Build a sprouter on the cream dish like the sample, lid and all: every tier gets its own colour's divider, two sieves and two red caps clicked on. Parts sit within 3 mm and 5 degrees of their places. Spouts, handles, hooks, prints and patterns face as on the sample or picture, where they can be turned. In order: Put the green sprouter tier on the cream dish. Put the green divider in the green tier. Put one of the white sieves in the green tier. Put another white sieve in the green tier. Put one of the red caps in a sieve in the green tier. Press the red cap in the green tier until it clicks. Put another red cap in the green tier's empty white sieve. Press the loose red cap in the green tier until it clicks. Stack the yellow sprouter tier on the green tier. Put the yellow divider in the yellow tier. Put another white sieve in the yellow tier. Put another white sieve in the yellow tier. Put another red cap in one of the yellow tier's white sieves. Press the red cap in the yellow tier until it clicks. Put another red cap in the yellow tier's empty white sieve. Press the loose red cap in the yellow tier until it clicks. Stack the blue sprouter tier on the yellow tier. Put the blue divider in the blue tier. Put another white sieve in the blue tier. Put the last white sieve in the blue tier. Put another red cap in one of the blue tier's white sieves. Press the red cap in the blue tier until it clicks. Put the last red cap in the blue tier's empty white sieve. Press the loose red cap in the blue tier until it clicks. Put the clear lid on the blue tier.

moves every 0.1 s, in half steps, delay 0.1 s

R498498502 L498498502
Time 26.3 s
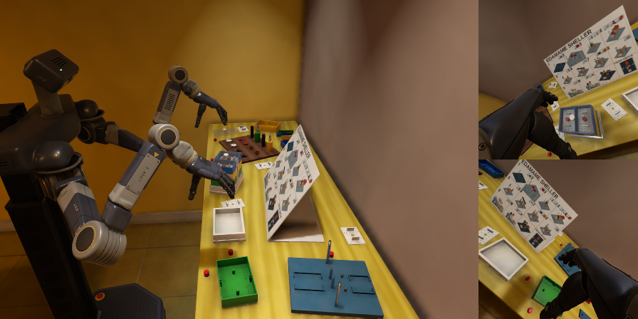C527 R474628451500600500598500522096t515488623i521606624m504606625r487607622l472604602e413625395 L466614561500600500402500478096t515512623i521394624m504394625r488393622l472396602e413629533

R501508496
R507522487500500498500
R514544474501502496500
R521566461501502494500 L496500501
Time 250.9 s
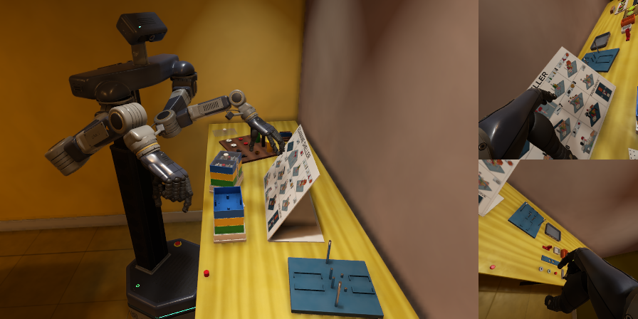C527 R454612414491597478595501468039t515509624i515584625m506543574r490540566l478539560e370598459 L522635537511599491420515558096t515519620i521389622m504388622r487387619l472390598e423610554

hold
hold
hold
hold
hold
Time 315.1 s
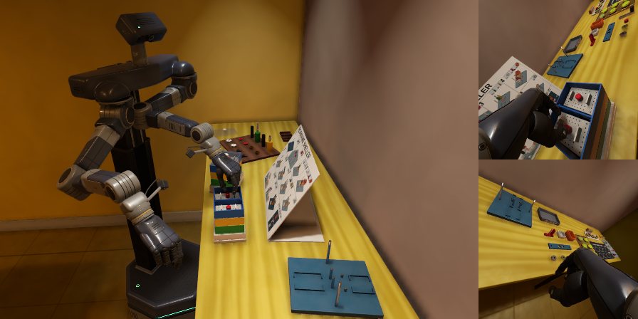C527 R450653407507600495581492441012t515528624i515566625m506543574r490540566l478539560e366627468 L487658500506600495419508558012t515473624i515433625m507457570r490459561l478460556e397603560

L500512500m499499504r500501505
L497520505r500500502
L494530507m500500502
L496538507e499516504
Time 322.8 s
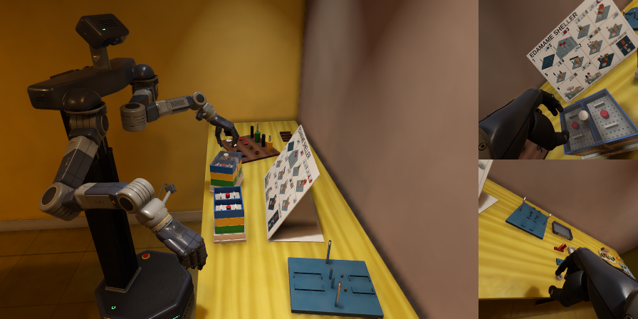C527 R465653405508600497593492465012t515528624i515566625m506543574r490540566l478539560e367626441 L481647587508600499400509505035t515479625i523429625m506429625r490460566l479461559e401597537

L493498609500480500500i500499500r500500501e580504517
L491500607500480500500m500498500r500500501l500500501e584506526
L491500607500478500500e585506533
L491502607500478500500e587508541
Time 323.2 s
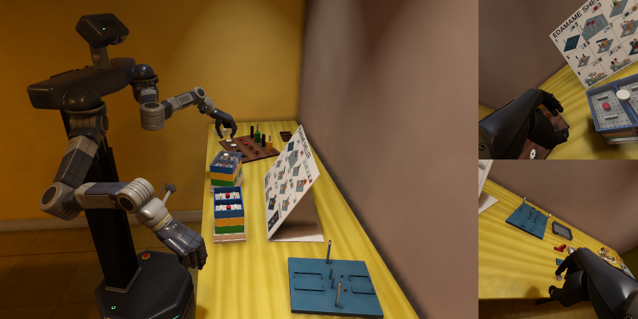C527 R465653405508600497593492465012t515528624i515566625m506543574r490540566l478539560e367626442 L479646610509600501401509489033t515478624i523429625m506429625r490460566l479461560e420598543

L491504607502478500500e585512551
L491508607502480498500e583510559
L491510607500480498500
L491512607500478500500
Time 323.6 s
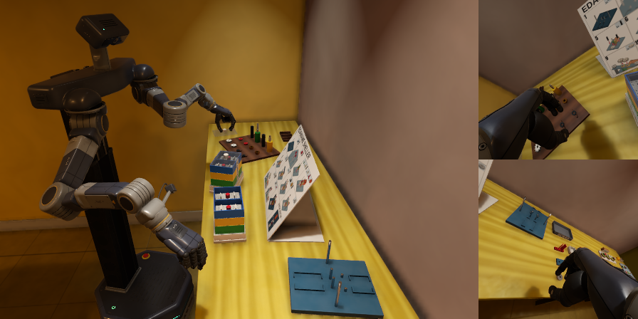C527 R465653405508600497593492465012t515528624i515566625m506543574r490540566l478539560e367626441 L477648634509600503404509474034t515478625i523429625m506429625r490460566l479461560e439600556

L492516605500478500500e566514574
L492518605500480498500e560514574
L492520605500480498500e552514579
L492522605500480500500e545516577
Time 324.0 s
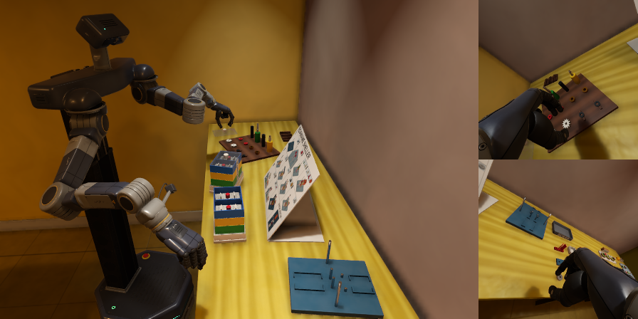C527 R465653405508600497593492465012t515528624i515566625m506543574r490540566l478539560e367626442 L476651657509600504410509458034t515478625i523429625m506429625r490460566l479461560e452603574

L492526603500478500500e536516579
L492528603502478498500e528516578
L491530600502480498500e522518576
L491532600500480500500e518516578
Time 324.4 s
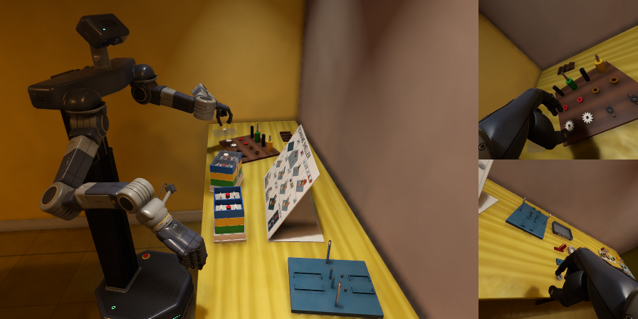C527 R465653405508600497593492465012t515528624i515566625m506543574r490540566l478539560e367626441 L474657679508600505417510445034t515478625i523429625m506429625r490460566l479461560e459607593

L492534601500480500500e512518576
L493536599502480498500e506516577
L493536599502480498500
L493534599502480498500
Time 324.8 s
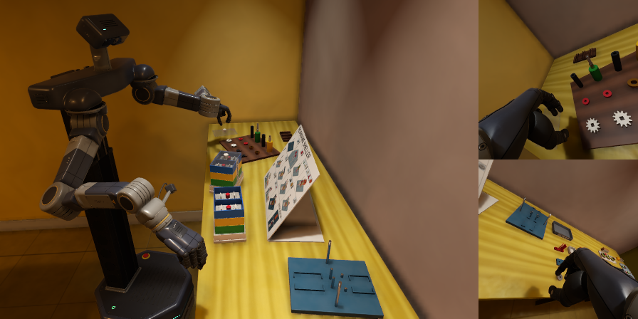C527 R465652405508600497593492465012t515528624i515566625m506543574r490540566l478539560e367626441 L472665701507600506427510433034t515478625i523429625m506429625r490460566l479461560e460610611

L491536598502480500500e492514574
L493538597502480500500e488512573
L492542592502480498500e484512572
L494542576502484498500
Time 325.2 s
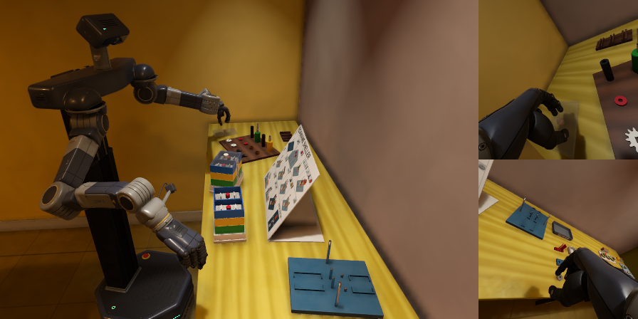C527 R465653405508600497593492465012t515528624i515566625m506543574r490540566l478539560e367626442 L470674723506600507438510422034t515478625i523429625m506429625r490460566l479461560e458613628

L496540556502488498500
L500534529
L500526508
R498500500 L500512500500500500500
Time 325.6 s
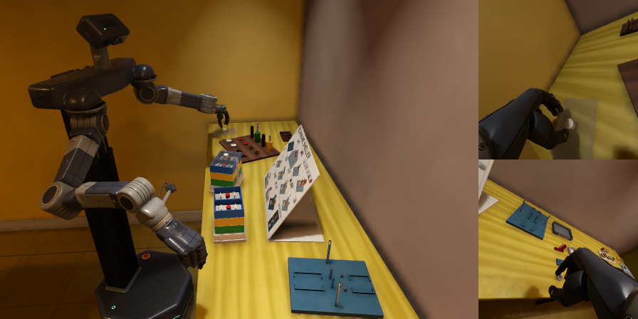C527 R465652405508600497593492465012t515528624i515566625m506543574r490540566l478539560e367626441 L470682733506599509443511418034t515478625i523429625m506429625r490460566l479461560e454617635

hold
hold
hold
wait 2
L498500498
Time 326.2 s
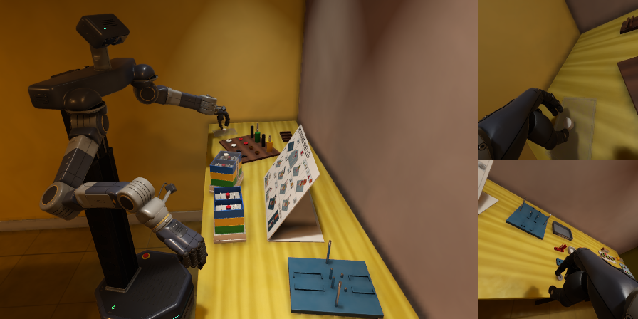C527 R465653405508600497593492465012t515528624i515566625m506543574r490540566l478539560e367626441 L470683733506599508443510418034t515478625i523429625m506429625r490460566l479461560e454617635

hold
hold
hold
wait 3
L500510498
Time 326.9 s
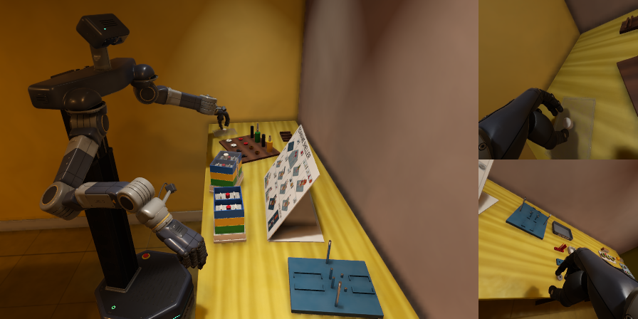C527 R465653405508600497593492465012t515528624i515566625m506543574r490540566l478539560e367626442 L470683733506599508443510418034t515478625i523429625m506429625r490460566l479461560e454617635

L503520495
L503522497
L500518500t500495500i500503500m500503500
L498514502t500494500i500504500m500504500
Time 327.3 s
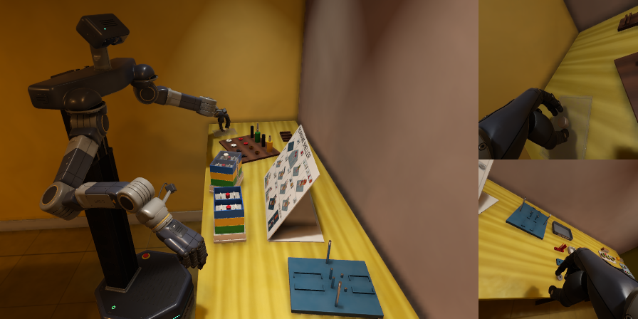C527 R465653405508600497593492465012t515528624i515566625m506543574r490540566l478539560e367626441 L470688732506599508443510418032t515477625i523429625m506429625r490460566l479461560e453619634

L498508500t500494500i500504500m500504500
Lt500495500i500504500m500504500
Lt500495500i500504500m500504500
Li500504500m500504500
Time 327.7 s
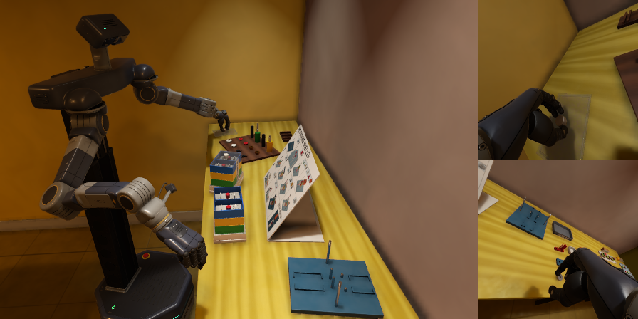C527 R465653405508600497593492465012t515528624i515566625m506543574r490540566l478539560e367626441 L470689732506599508443510418020t515470625i523435625m506435625r490460566l479461560e453620634

Lt500495500i500504500m500504500
Lt500500499i500505500m500504500
Lt500496499i500501500m500501500
Lt501490497i500503499m500502499r500500498l500500498
Lt501484495i499504498m500504497r500500497l501500497
Li499506498m500506497
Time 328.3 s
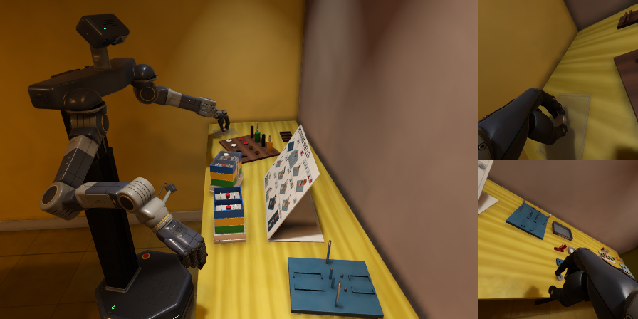C527 R465653405508600497593492465012t515528624i515566625m506543574r490540566l478539560e367626441 L470689732506599508443510418015t515467624i524437625m506437625r490460565l479461558e453620634

Lt501486496i499507498r500500497l501499497
L498496500m500507498r500500497
L499482494l500500498e508486491
L500464482500504500500r500500497l500500498e515480479
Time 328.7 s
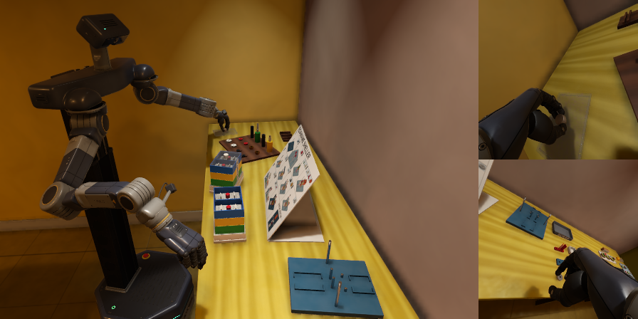C527 R465652405508600497593492465012t515528624i515566625m506543574r490540566l478539560e367626442 L470688731506599508443510418014t515467624i524437625m506437625r490460562l479460555e454619634

L502452451500512500500e520480453
L502448423500516500500r500500497l500499498e521484431
L506448405500520500500e519484420
L505454401500522500500r500499498l500499498e514488417
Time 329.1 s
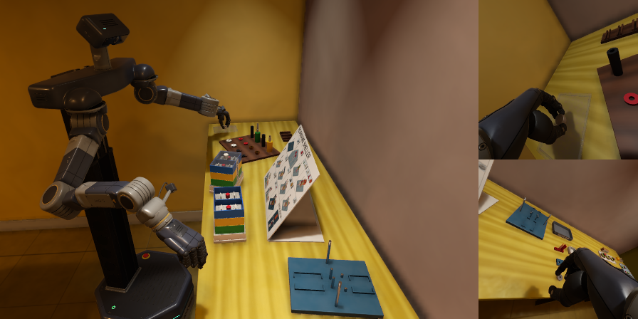C527 R465653405508600497593492465012t515528624i515566625m506543574r490540566l478539560e367626442 L472677716507599508435511425014t515467624i524437625m506437625r490460559l479460553e458615621

L505458401500522500500e508490418
L505458401498522500500e503486419
L505460401498522502500t502487496r499499499l500499499e499482420
L505462401498522502500e493484419
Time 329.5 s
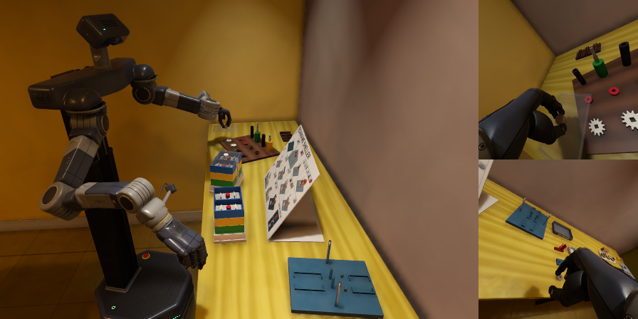C527 R465653405507600497593492465012t515528624i515566625m506543574r490540566l478539560e367626441 L474668694508599507423511437014t515467624i524437625m506437625r490459557l478459552e459612602

L506460399498522500500e488484415
L506460399498522500500r500499499e483480417
L505460401500522500500e477478417
L507460401500522500500e471478418
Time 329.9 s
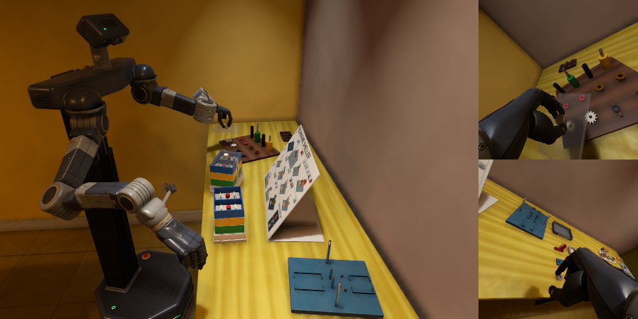C527 R465653405507600497593492465012t515528624i515566625m506543574r490540566l478539560e367626442 L476659672509599506414511450014t515467624i524437625m506437625r490458556l478458551e456609584

L507462401498522502500e466478421
L506464399498522502500e458476421
L506468399498522500500e450478420
L507468401498522500500e445480425
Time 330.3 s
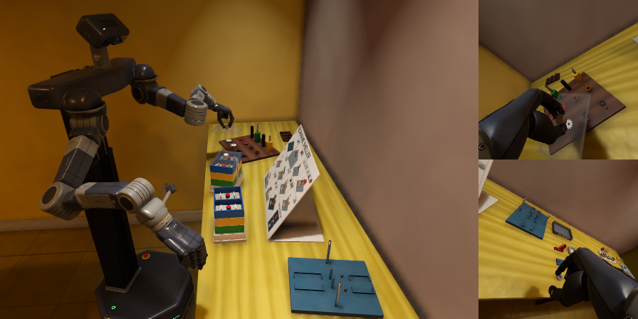C527 R465653405508600497593492465012t515528624i515566625m506543574r490540566l478539560e367626442 L478651649510599504407511465014t515467624i524437625m506437625r490458556l478458551e446604566

L505470401498522500500e438478427
L506472399500522500500e427476429
L508474399500522502500e424478436
L508474399498522502500e422484444
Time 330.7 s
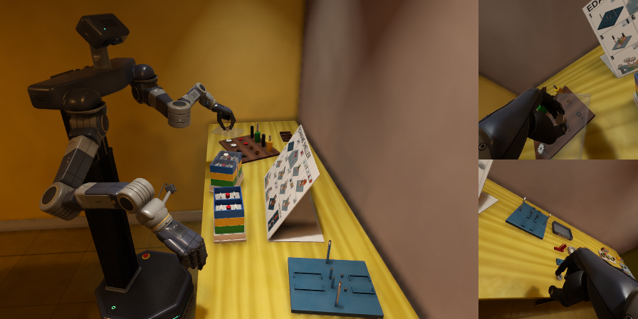C527 R465653405508600497593492465012t515528624i515566625m506543574r490540566l478539560e367626442 L480645626510599503402510481014t515467624i524437625m506437625r490458556l478458551e431599550

L506478399498522500500e418482452
L506480399500524500500e417482457
L508480397500524500500
L508482397498522500500
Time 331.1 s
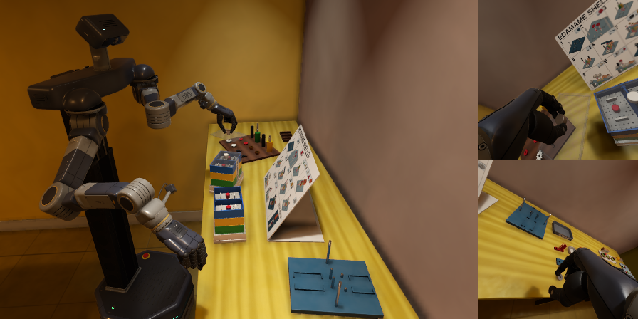C527 R465653405508600497593492465012t515528624i515566625m506543574r490540566l478539560e367627441 L482640603510599501401510499014t515467624i524437625m506437625r490458556l478458551e413596540

L506486397498522500500e423492477
L506486397498522500500e432490485
L506488395498524500500e442496492
L508490395500524500500e446498492
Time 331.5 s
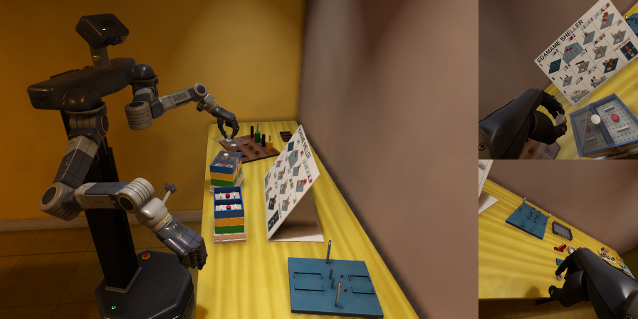C527 R465652405508600497593492465012t515528624i515566625m506543574r490540566l478539560e367626442 L484638579510599498402510516014t515467624i524437625m506437625r490458556l478458551e398595537

L508494397500522500500e458500497
L506494397498522500500e466500499
L506496395498524500500e470496498
L506498395498524500500e482500500
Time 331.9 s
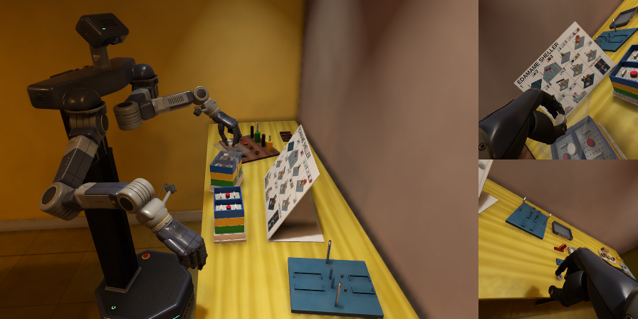C527 R465653405508600497593492465012t515528624i515566625m506543574r490540566l478539560e367626442 L486637555510599497406510533014t515467624i524437625m506437625r490458556l478458551e389594536

L506498397500522500500e488502499
Re502500498 L506498397500522500500e494500501
L508498395498522500500e500502500
L508498395498524500500e508498500
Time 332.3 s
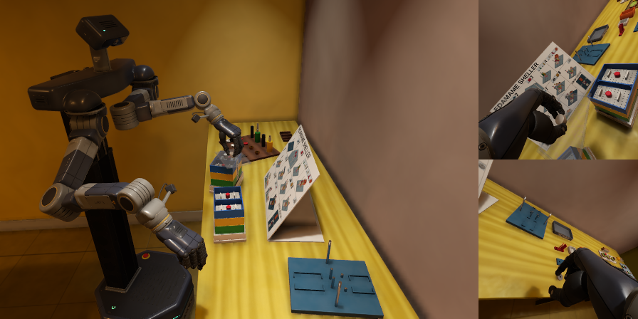C527 R465652405508600497593492465012t515528624i515566625m506543574r490540566l478539560e367626441 L489636531509600495413510548014t515467624i524437625m506437625r490458556l478458551e388594536

L506506399498524500500e516500499
L508506399498522498500e520504500
L506512397498522500500e526512502
L504524405498520500500e530514502
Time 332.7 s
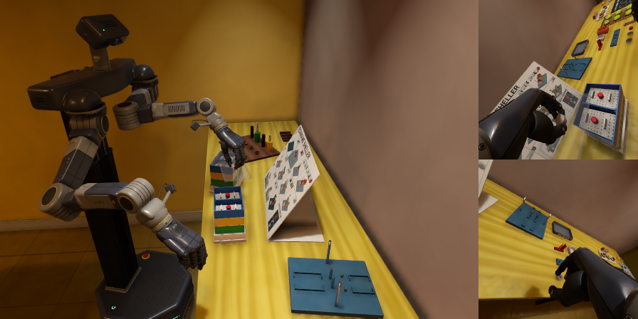C527 R465652405508600497593492465012t515528624i515566625m506543574r490540566l478539560e367627441 L491638511508599494422510561014t515467624i524437625m506437625r490458556l478458551e390595536

L503542429498516500500e526522504
L504550454498510500500e520524504
L500544480i498508497m500507497r500499499e514524503
L498528498500502500500e503516503
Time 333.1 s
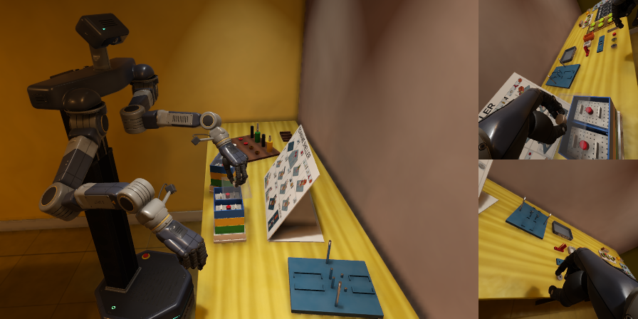C527 R465653405507600497593492465012t515528624i515566625m506543574r490540566l478539560e367626441 L492648496507600493428510569014t515467624i524437625m506437625r490458556l478458551e396600537

L499514506e506506501
hold
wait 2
L498498502
hold
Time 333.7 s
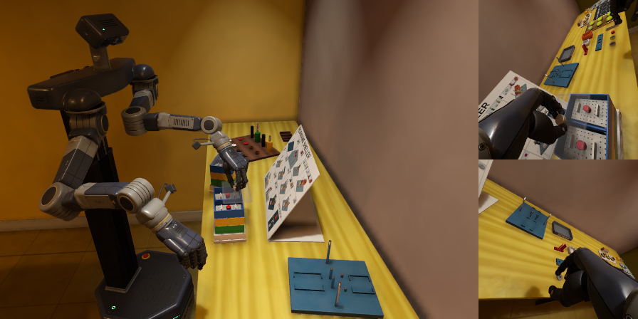C527 R465653405508600497593492465012t515528624i515566625m506543574r490540566l478539560e367626441 L492650496507600493429510570014t515467624i523438625m506437625r490457556l478458551e396600537

hold
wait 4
L499496506
hold
hold
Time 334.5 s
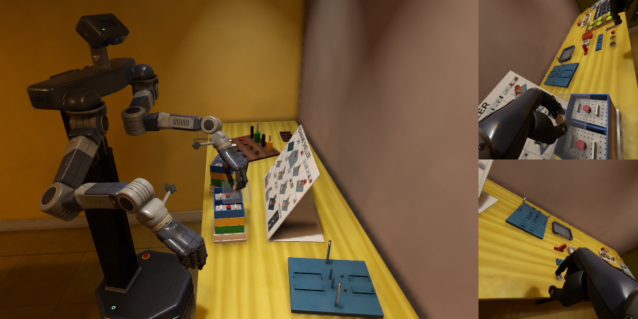C527 R465653405508600497593492465012t515528624i515566625m506543574r490540566l478539560e367626441 L492650496507600493429510570014t515467624i523438625m506437625r490457556l478458551e396600537

hold
L484500497497500495500
L469502491496500491500
L461504490494502489500
L463504490494502489500
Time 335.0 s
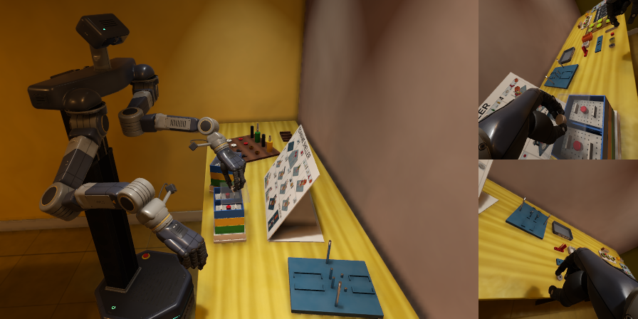C527 R465653405507600497593492465012t515528624i515566625m506543574r490540566l478539560e367626441 L488650495511599491429514569014t515467624i523438625m506437625r490457556l478458551e389603537

L477510495
L491514502
L497508505
L494504507
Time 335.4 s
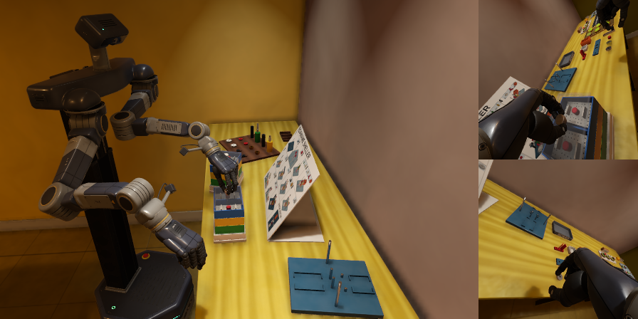C527 R465653405508600497593492465012t515528624i515566625m506543574r490540566l478539560e367626441 L484653493515598489431518570014t516467624i523438625m506437625r490457556l478458551e385605537

L492502507
L490500508
L492502507
L497506503502500502500
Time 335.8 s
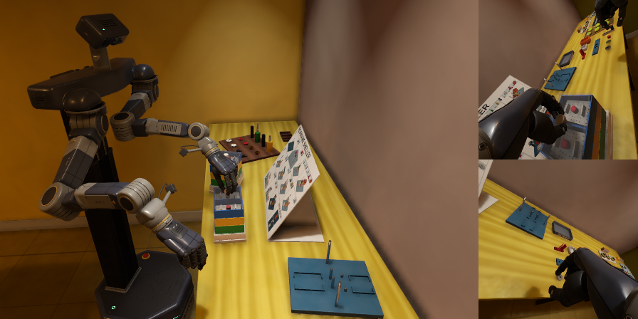C527 R465653405508600497593492465012t515528624i515566625m506543574r490540566l478539560e367626441 L483653494515598489431518570014t516467624i524437625m506437625r490457556l478458551e384606537

L502506502503500507500
L502506500506500511500e523484497
L504504501506500510500
L504500501503500507500
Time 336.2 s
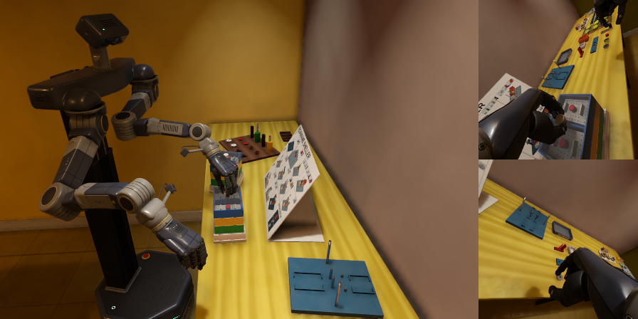C527 R465653405508600497593492465012t515528624i515566625m506543574r490540566l478539560e367626441 L483655494509599492430512570014t516467624i524437625m506437625r490457556l478458551e388604537

L502498498502500502500
L502498498
hold
hold
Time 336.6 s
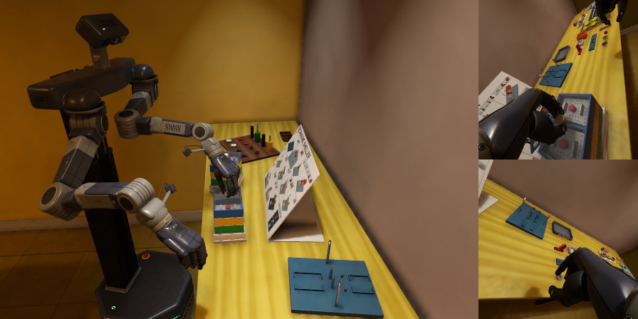C527 R465653405508600497593492465012t515528624i515566625m506543574r490540566l478539560e367626442 L484655493507600493429509570014t516467624i524437625m506437625r490457556l478458551e390603537

hold
Lt500487496i499507498
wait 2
Lt500494498i499504499m500504498
L500496502t501500500i499500500m500501500
Lt500501500i500498500m500498500
Lt500502500i500497500m500497500
Lt500503500i500496500m500496500
Lt500506500i500495500m500495500r500501502l500501501
